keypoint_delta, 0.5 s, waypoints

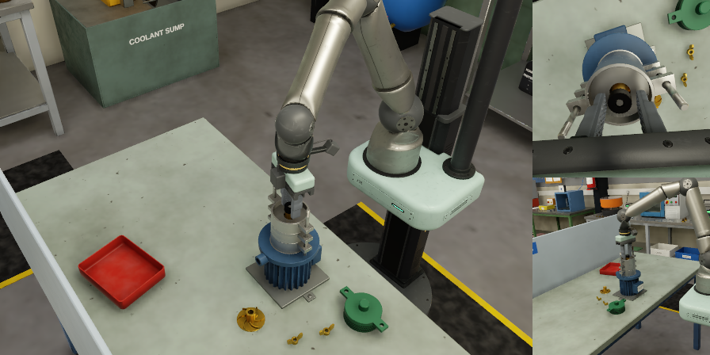R 59 877 895, 0 100 0, 42 0 -91, 36. Base. Camera 1117, 0 66 75, 100 -1 0

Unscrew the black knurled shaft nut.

R499501501548499499454499500 B500500500
